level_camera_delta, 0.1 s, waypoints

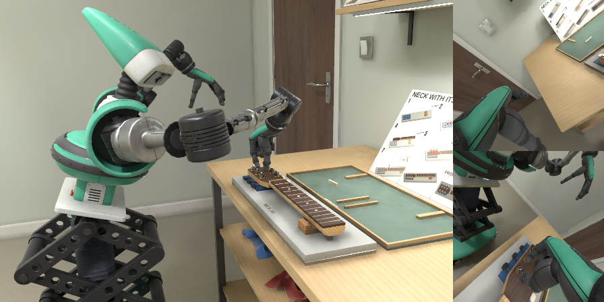R 85 345 1170, 1 100 0, -49 0 87, 12, tips 15 28 125, 15 66 125, 6 43 74, -10 41 66, -21 39 60. L -82 209 1537, 0 100 0, -97 0 -26, 96, tips 15 12 123, 21 -106 124, 4 -106 125, -13 -107 122, -28 -104 102. Base. Camera 432, -1 25 97, 100 5 0

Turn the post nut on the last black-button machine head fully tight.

R499500499500482501501t500500500i500499500m500500500r500500500l500500500 L500500500500500500500 B500500500
